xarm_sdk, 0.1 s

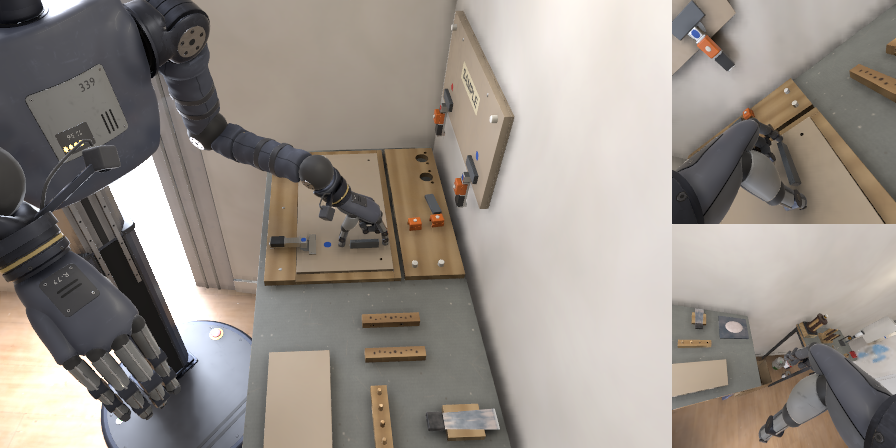R 504 -192 1302, 0 0 -100, 100 0 0, 96, tips 15 -12 123, 21 106 124, 4 106 125, -13 107 122, -28 104 102. L 386 387 895, 3 -4 -100, -75 -66 1, 59, tips 15 4 125, 15 -97 125, 7 -44 74, -10 -40 66, -21 -39 60. Base. Camera 847 -263 1783, -44 53 -72, 77 63 -1
right.set_servo_cartesian([503.9, -192.3, 1301.5, 180.0, 0.0, 89.9])
right.set_gripper_position(850)
right.move_thumb(14.9, -12.0, 123.1)
right.move_index(21.1, 105.6, 124.2)
right.move_middle(3.9, 106.3, 125.3)
right.move_ring(-12.5, 106.7, 121.6)
right.move_little(-28.2, 104.3, 102.2)
left.set_servo_cartesian([385.9, 387.3, 895.3, 179.6, -3.0, -48.5])
left.set_gripper_position(523)
left.move_thumb(15.2, 3.8, 124.6)
left.move_index(14.8, -96.8, 125.4)
left.move_middle(6.5, -43.6, 74.0)
left.move_ring(-9.7, -40.2, 66.0)
left.move_little(-21.0, -39.1, 59.7)
base.move(0.0, 0.0, 0.0)

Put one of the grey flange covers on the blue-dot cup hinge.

right.set_servo_cartesian([504.0, -192.4, 1301.5, 180.0, 0.0, 90.0])
left.set_servo_cartesian([387.0, 386.6, 894.7, 179.5, 6.5, -48.5])
left.set_gripper_position(520)
left.move_thumb(15.2, 3.8, 124.7)
left.move_index(14.7, -96.5, 125.4)
left.move_middle(6.5, -43.6, 74.2)
left.move_ring(-9.7, -40.3, 65.8)
left.move_little(-20.7, -39.0, 59.8)
